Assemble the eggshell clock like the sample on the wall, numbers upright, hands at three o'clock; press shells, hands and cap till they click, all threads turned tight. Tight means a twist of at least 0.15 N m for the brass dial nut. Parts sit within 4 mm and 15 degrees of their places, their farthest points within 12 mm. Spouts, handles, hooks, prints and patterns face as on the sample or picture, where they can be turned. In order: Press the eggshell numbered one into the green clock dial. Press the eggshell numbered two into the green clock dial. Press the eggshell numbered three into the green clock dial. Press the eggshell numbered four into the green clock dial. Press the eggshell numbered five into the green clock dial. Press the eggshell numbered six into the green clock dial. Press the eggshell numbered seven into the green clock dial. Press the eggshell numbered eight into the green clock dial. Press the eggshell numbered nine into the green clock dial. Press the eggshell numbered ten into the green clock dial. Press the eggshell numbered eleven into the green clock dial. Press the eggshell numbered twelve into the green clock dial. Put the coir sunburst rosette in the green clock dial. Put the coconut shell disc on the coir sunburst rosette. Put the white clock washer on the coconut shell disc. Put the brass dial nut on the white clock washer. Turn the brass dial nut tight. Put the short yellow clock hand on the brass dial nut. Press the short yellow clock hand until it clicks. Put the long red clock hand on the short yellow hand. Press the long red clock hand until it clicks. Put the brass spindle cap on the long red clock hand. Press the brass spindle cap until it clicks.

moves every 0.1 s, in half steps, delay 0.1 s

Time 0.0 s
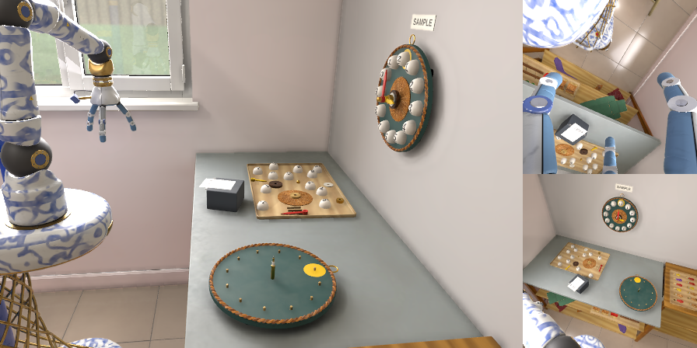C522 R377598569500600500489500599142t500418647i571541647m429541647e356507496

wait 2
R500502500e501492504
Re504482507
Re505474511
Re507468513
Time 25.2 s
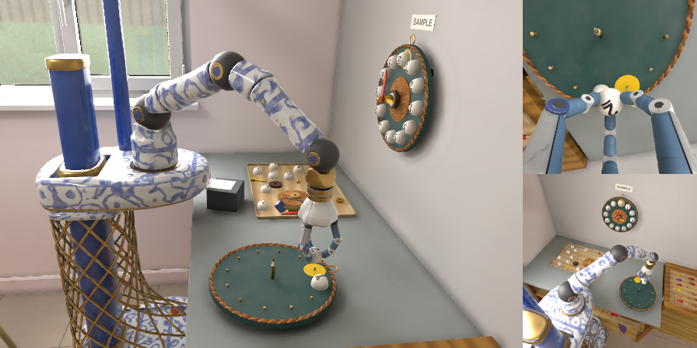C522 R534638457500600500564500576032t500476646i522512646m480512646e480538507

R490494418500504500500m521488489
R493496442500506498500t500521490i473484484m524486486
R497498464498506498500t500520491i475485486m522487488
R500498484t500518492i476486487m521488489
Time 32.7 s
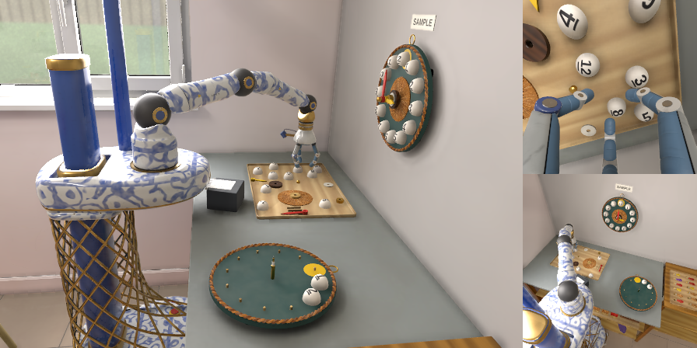C522 R547650645500600500571500570053t500465646i530517646m470518647e483561602

B498511500
B497521500
B496528500
B495528500
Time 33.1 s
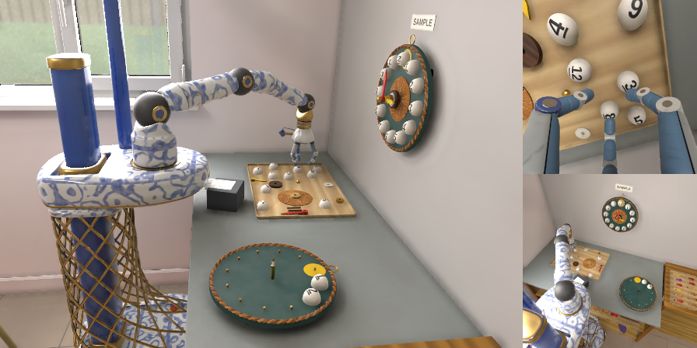C522 R545651653500600500571500570053t500465646i530517646m470518647e481561610

B496523500
B498513500
hold
hold
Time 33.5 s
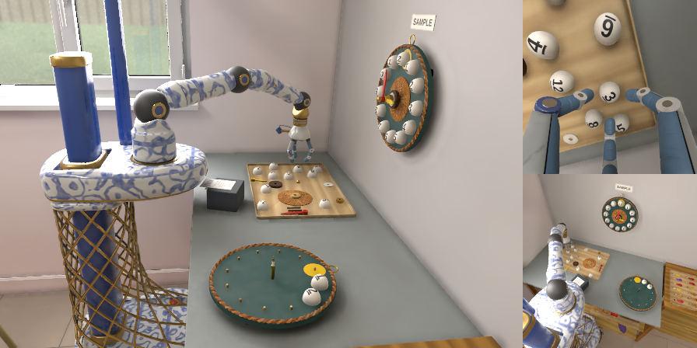C522 R543651660500600500571500570053t500465646i530517646m470518647e479561617

hold
hold
hold
hold
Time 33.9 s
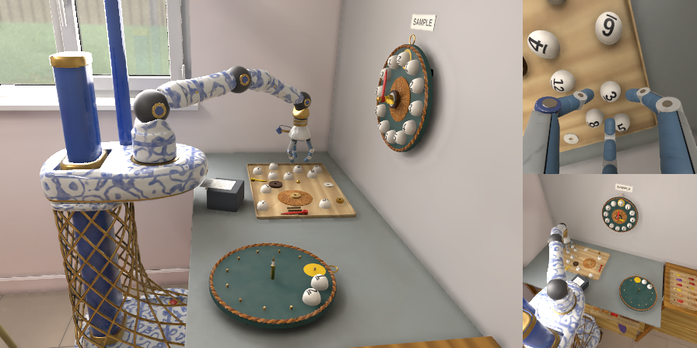C522 R543651659500600500571500570053t500465646i530517646m470518647e479561616

R502514500
R506530500
R506540498
R502542500
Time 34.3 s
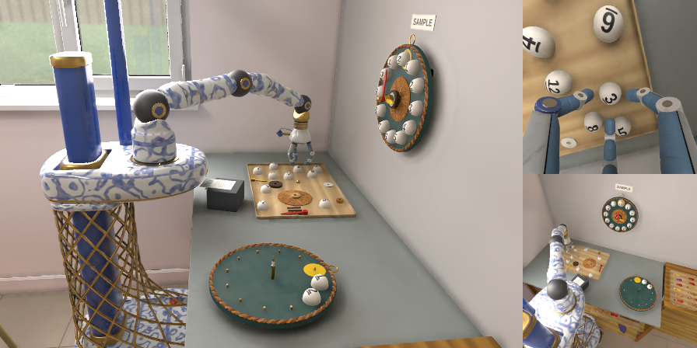C522 R544656659500600500571500570053t500465646i530517646m470518647e480566616

R500532500
R500522500
hold
R500502500
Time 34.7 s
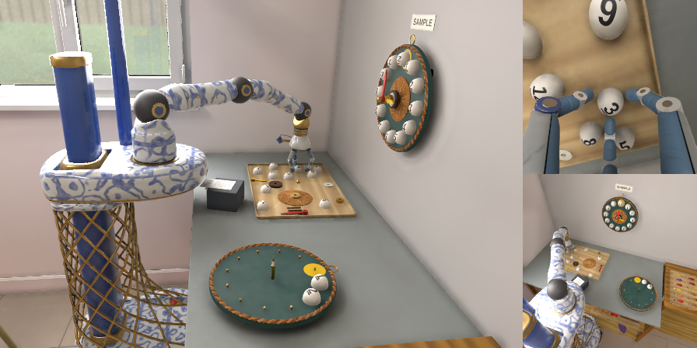C522 R544661659500600500571500570053t500465646i530517646m470518647e481571616

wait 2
Rt500502500i499499500m502498500
Rt500505500i497498500m504497500
Rm504497500
Rt500505500i497498500m505498500
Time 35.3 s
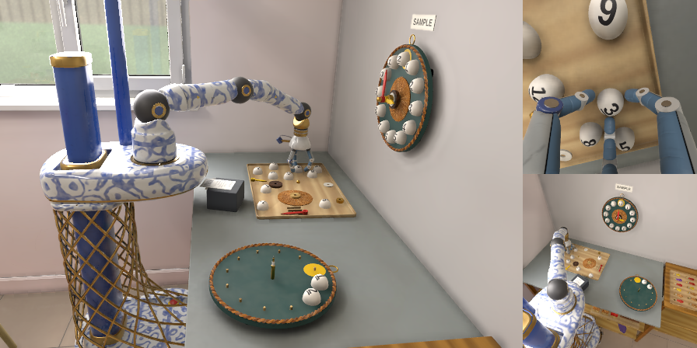C522 R544661659500600500571500570047t500469646i528516646m473515647e481570616

Rt500504500i497498500m505498500
Rt500504500i497498500m505498500
Rt500504500i497498500m504497500
Rt500504500i497498500m504497500
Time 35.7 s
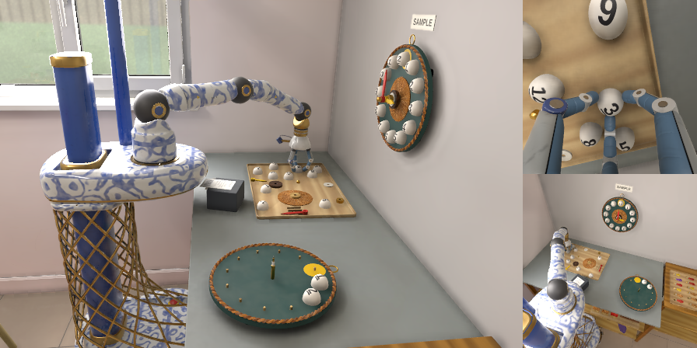C522 R544661659500600500571500570037t500474646i524514646m478513647e481570616

Rt500499500i497498501m502499500
Rt500505498i495497498m507496497
Rt500515494i482490492m519489490
Rt500525488i472485483m529483481
R500496500t500526487i469483480m531482479
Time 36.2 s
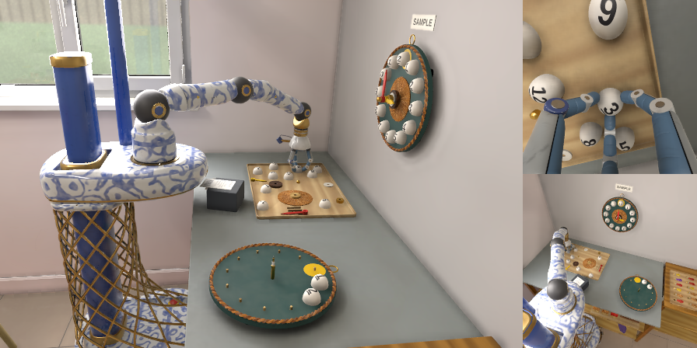C522 R544661659500600500571500570032t500476646i523512646m481512646e481570616

R500476498t500519491i476487486m524485485
R500454492t500516493i478489489m521486488
R495448464500508500500m520486488
R490452430500516500500i478489488
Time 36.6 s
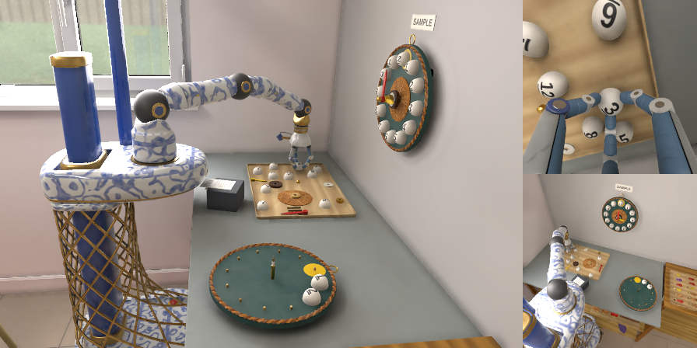C522 R544655657500600500572500570031t500477646i522512646m481512646e480560615

R488466408500520500500t500518491i477488487m522485486
R488482396498520500500t500521490i474486485m525484484
R488490394498520502500t500523488i471485482m528482481
R488490394500520502500t500524487i470484480m529481479
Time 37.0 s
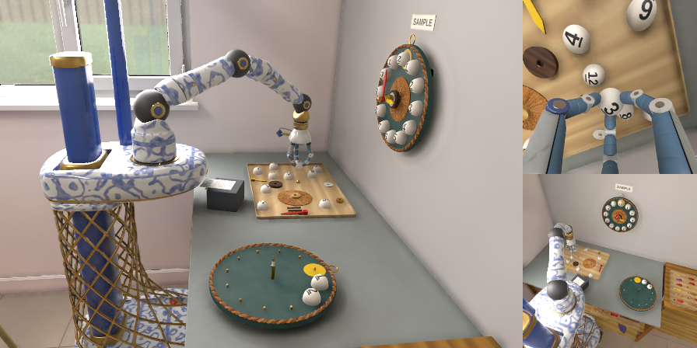C522 R542649637501600500581499558031t500477646i522512646m481512646e479541606

R488490394500520502500
R488490396498520502500i470484481
R488490396498520500500t500521489i473485483m526483482
R486490396498520500500t500517492i477488488m522485487
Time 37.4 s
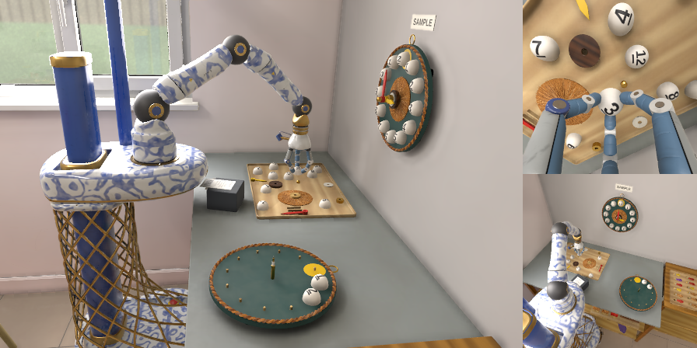C522 R539647616500600501589499547030t500477645i522512645m481512646e478533599

R486490396498520502500t500516493i479489489m520486488e495470462
R488490396500520502500e497474460
R490488396500520500500
R488490396498520500500
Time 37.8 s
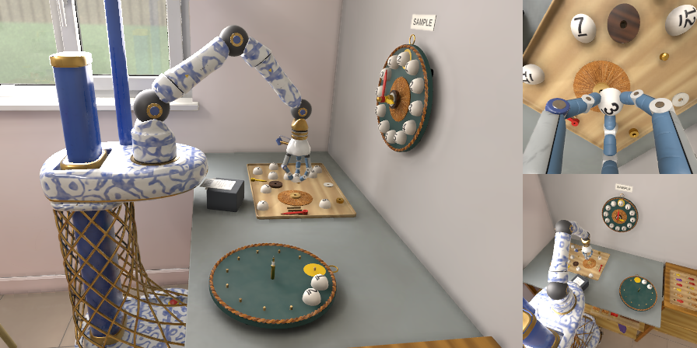C522 R536645593500600501595499532031t500477646i522512645m481511646e477525589

R488490396498520502500
R488490396500520502500
R488490396500520500500
R488490394498520500500
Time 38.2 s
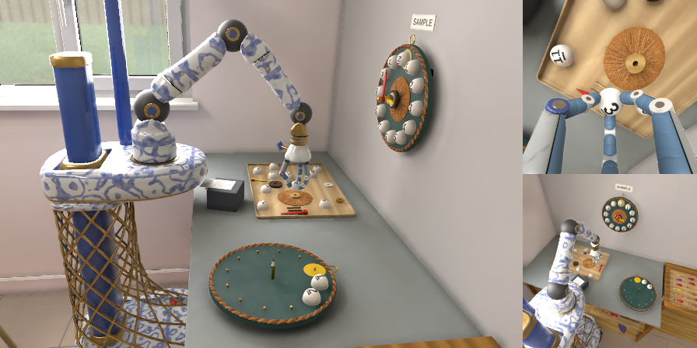C522 R533642567500600501599500515031t500477646i522512645m481511646e477520575

R488490396498520500500
R488490396500520500500
R488490394500520500500
R488490394498520502500
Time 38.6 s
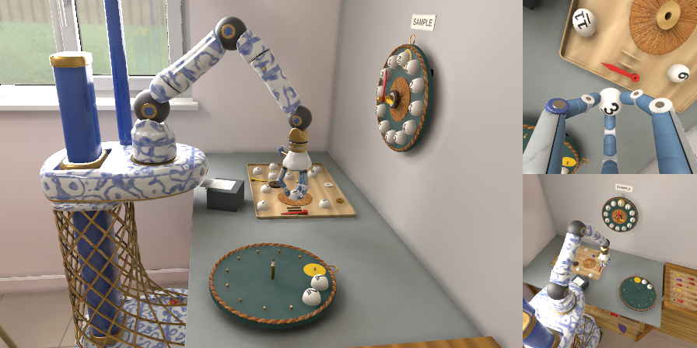C522 R530641547500600500600500502031t500477646i522512645m481511646e477519566

R488490396498520502500
R488490396500520500500
R488490396500520498500
R488490394498520500500
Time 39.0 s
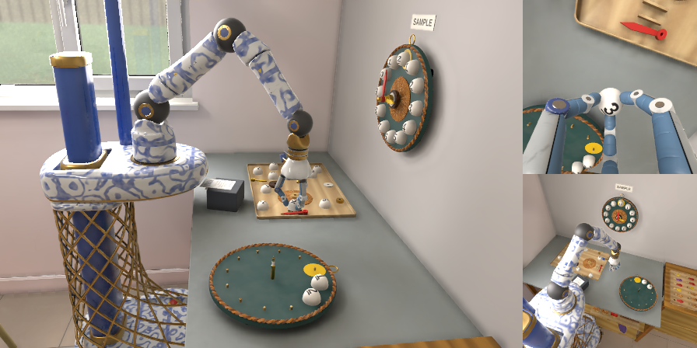C522 R527638520500600500599500484031t500477646i522512645m481511646e477521552

R488488396498520500500e503518458
R488490396500520500500e503520454
R488490394500520500500e503524450
R488490394500520500500
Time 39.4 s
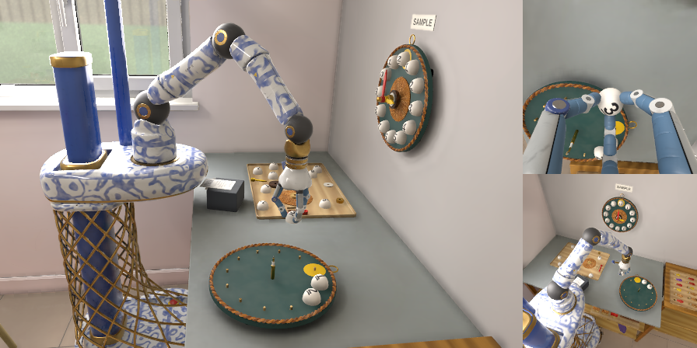C522 R524636500500600500596500471031t500477646i522512645m481511646e477524544

R488490396498520500500
R486490396498520500500
R486492396500520498500
R488494396500520498500
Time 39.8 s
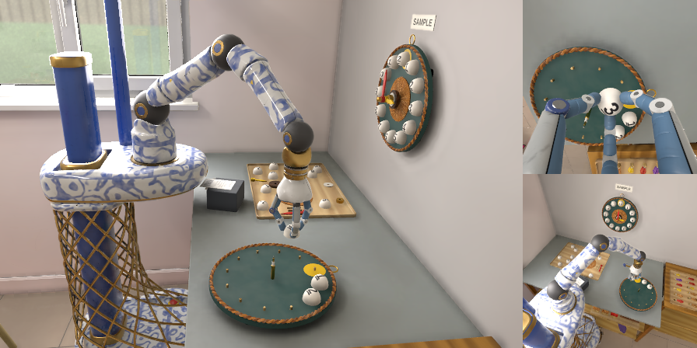C522 R521634474499600500589501455031t500477646i522512645m481511646e477533528

R488498396498520500500
R488504398498520500500t500517492
R490512408498520498500t500520490i476487486m523484485
R490518424498520498500t500522489i473485484m526483483
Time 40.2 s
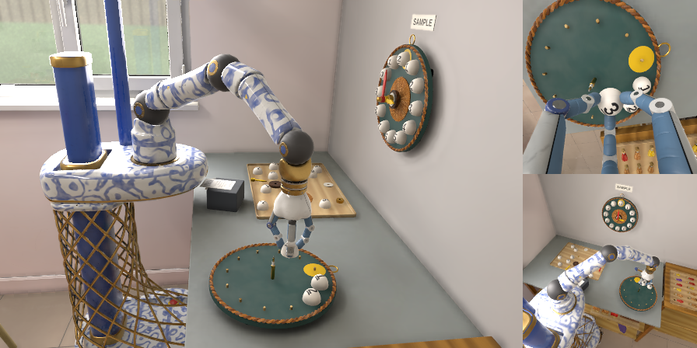C522 R518634454499600500582501443031t500477646i522512645m481511646e476543517

R493516446500520498500t500524487i470484481m529481480
R495512466500518500500
R498506484498510500500t500519491i477487487m523485486
Rt500516493i479488489m520486488
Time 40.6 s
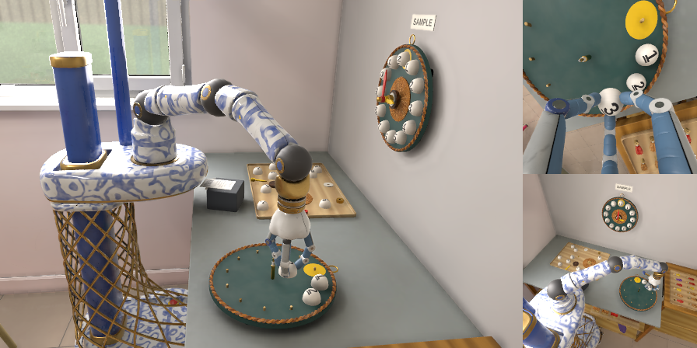C522 R517637441499600500572501431030t500477645i521512645m481511646e473557507

hold
hold
B500499500
B501492500
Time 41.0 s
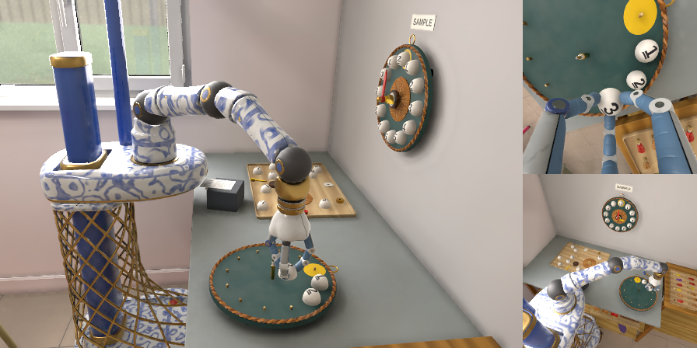C522 R517637441500600500572500430031t500477646i522512645m481511646e473556507

B503482500
B503476500
B503479500
B502489500
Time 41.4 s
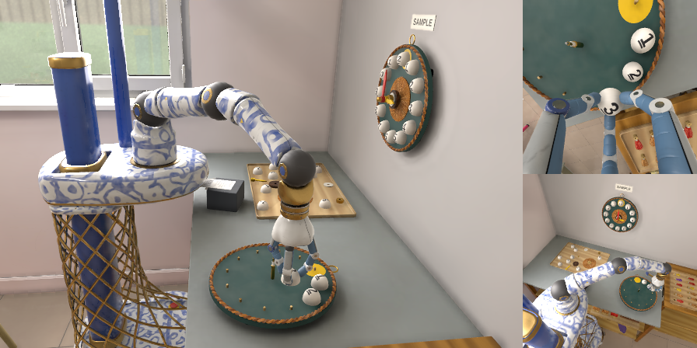C522 R519638433500600500572500430031t500477646i522512645m481511646e475556499

hold
R500498502
hold
hold
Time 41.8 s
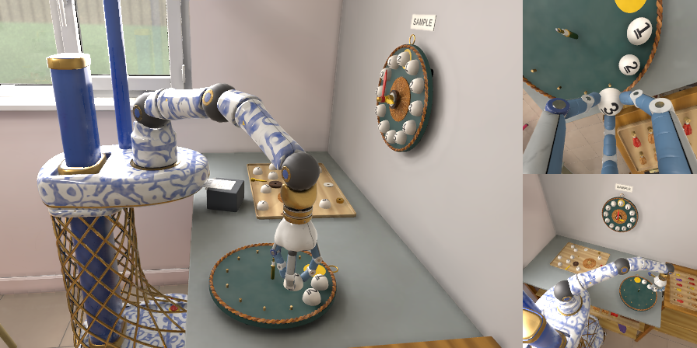C522 R519637432500600500572500431031t500477646i522512645m481511646e476557498

hold
hold
R500516500500502500500
R500536500500504500500
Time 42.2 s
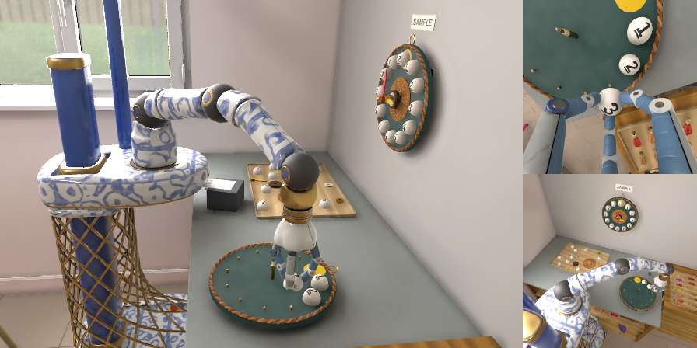C522 R519639432500600500571500430031t500477646i522512645m481511646e476557498

R500548500500506500500
R498552500500506500500
R498544500500506500500
R500528500
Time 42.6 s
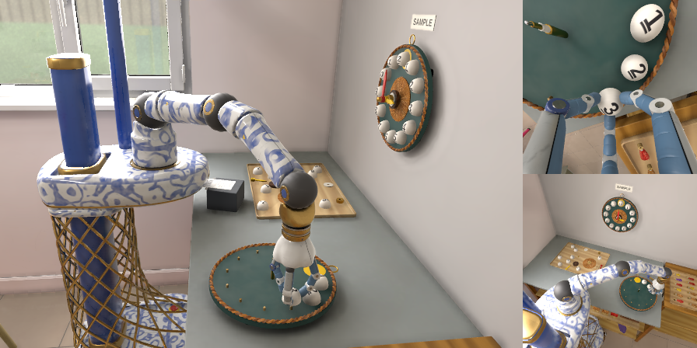C522 R519649432499600500569500427031t500477646i522512645m481511646e476562497

R502520500
R502516500
R500516500500502500500
R500516500
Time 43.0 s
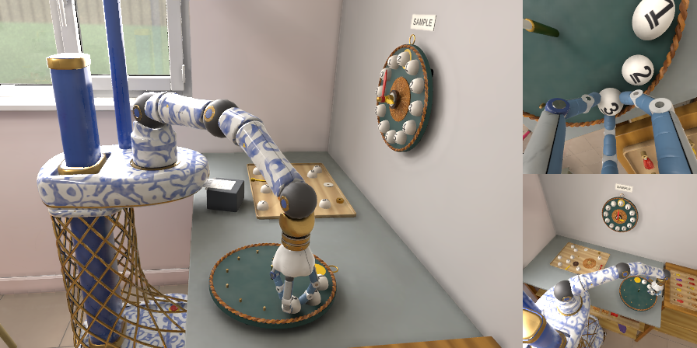C522 R519654431499600500567500426031t500477646i522512645m481511646e476566496

R500514500
R500516500t500519491i477488487m521485487
R500522500t500521489i475486485m524484484
R500526500500500500500t500524488i472485483m527482482
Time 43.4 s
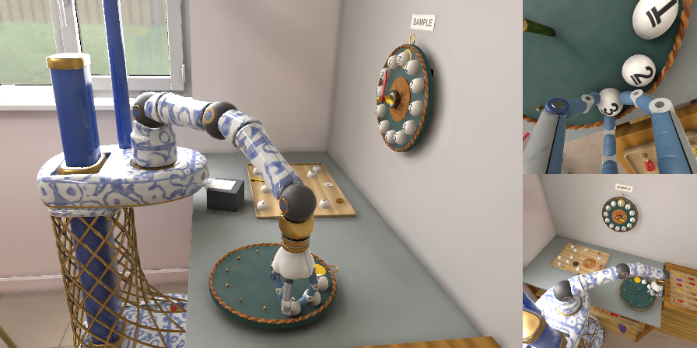C522 R519654431500600500567500426031t500476646i522512645m481511646e476567496

R500530500t500525487i471484481m530483479
R500534502i471484482
R500534500m530483480
hold
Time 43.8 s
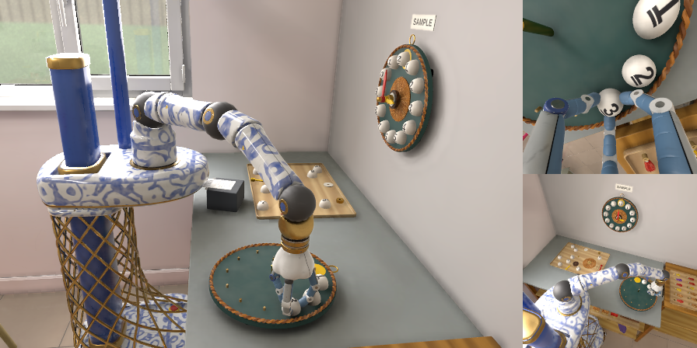C522 R519655431500600499567499426031t500476645i522511645m481511645e476568496

hold
R500522500t500519492i477488488m523487487
R500512502t500507498i492496497m509495497
R500506502t500499500i500500501m499500500
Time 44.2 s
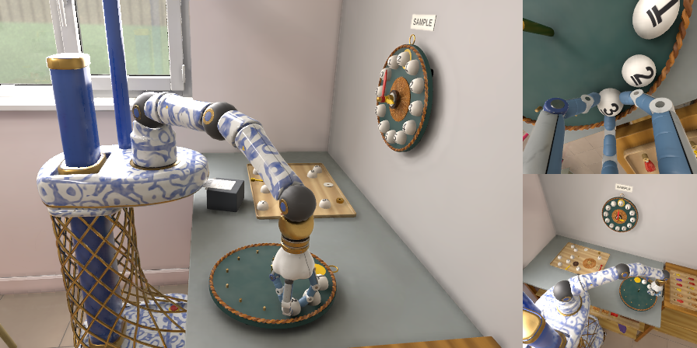C522 R519655431500600499567500426031t500476645i522511645m481511645e476568496

R500496500t500499500i501500500m499500500
R500476502t500498500i501500500m499500500
R498452506t500498500i501501500m499501500
R499432530500504500500t500494500i505503500m493504500
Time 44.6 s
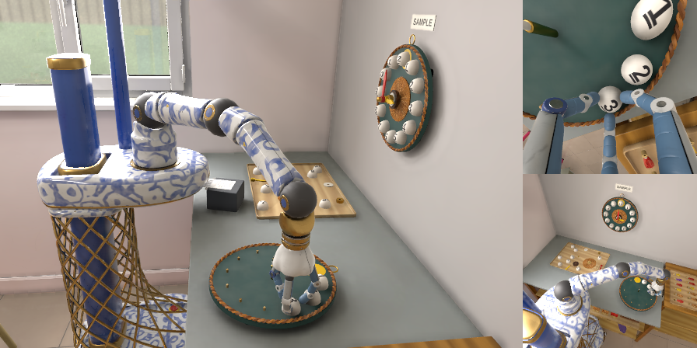C522 R519651432500600500567500426035t500474645i523512645m479512646e476565497

R499426556500508500500t500493501i505504501m492505501
R500434578500508500500t500494501i505504501m493504501
R498448590502510502500t500496501m496503501
R496468598502510502500
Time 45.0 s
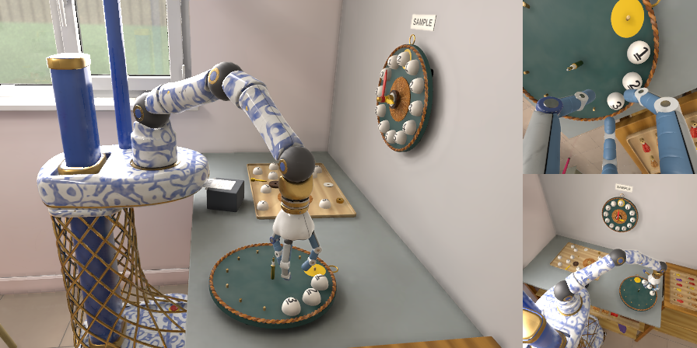C522 R519635448501600499562499422050t500467646i529516646m471517647e479540511

R496484606500510502500i501501500m498501500e508434580
R498494608500510502500t500499500e506446578
R498502608502510502500e502456570
R498508608502508502500
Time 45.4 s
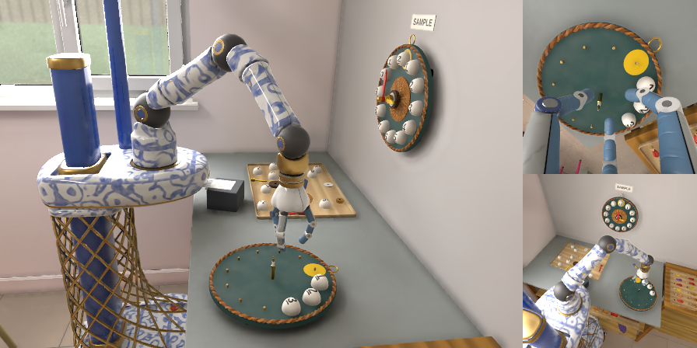C522 R518634471500600499556499417053t500465647i530517646m470517647e479527528

R498510606502508500500
R498510606502510500500
R498510606502510502500
R498510606500510502500
